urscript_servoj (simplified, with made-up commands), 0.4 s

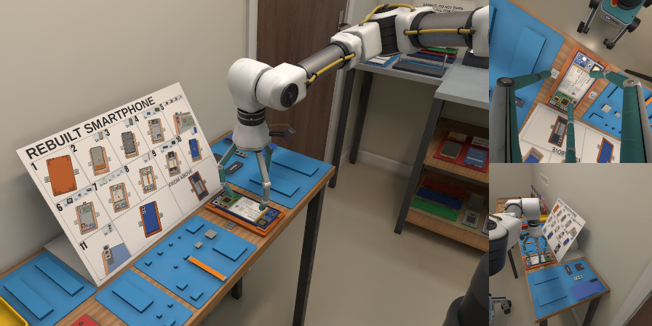R joints 76 38 -95 112 73 -85 -10, 515 -111 52, 0 -5 -100, 6 100 -5, 90, tips 0 -52 200, 44 26 199, -44 26 199. Torso joints 422. Base. Camera 149 524 612, 44 -72 -54, -85 -53 1
servoj([1.3196, 0.6571, -1.6493, 1.9625, 1.2729, -1.4843, -0.1788])
rq_move(123)
set_thumb([0.000, -0.052, 0.200])
set_index([0.044, 0.026, 0.199])
set_middle([-0.044, 0.026, 0.199])
set_torso([0.422])
set_base([0.000, 0.000, 0.0000])

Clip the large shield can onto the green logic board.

servoj([1.3187, 0.6399, -1.6455, 1.9545, 1.2737, -1.4849, -0.1704])
rq_move(133)
set_thumb([0.000, -0.046, 0.200])
set_index([0.040, 0.023, 0.199])
set_middle([-0.040, 0.023, 0.199])
